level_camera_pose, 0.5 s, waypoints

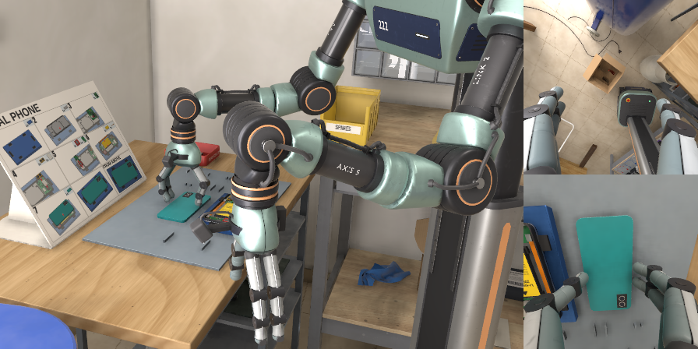R -173 595 1321, -1 100 0, -94 -1 35, 62, tips 0 -40 145, 12 39 147, -12 39 147. L 1 453 676, 0 100 0, -33 0 95, 126, tips 0 75 145, 12 -74 147, -12 -74 147. Base. Camera 629, 1 37 93, 100 -3 0
R457649580499600500406499535062t500500500i500500500m500500500 L500613419500600500467500595126t500500500i500500500m500500500 B500500500

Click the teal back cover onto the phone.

R457651580498600501406498535057t500504500i500496500m500496500 B500500501
